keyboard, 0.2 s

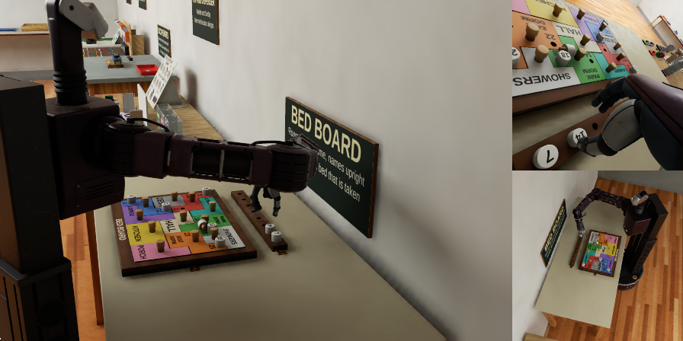R 27 557 1354, -1 100 0, -77 -1 64, 44, tips 12 11 105, 20 67 105, 5 68 105, -8 34 56, -18 33 50. Base. Camera 641, 0 32 95, 100 0 0

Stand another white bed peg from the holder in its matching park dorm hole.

> d10 f12 w2 e1
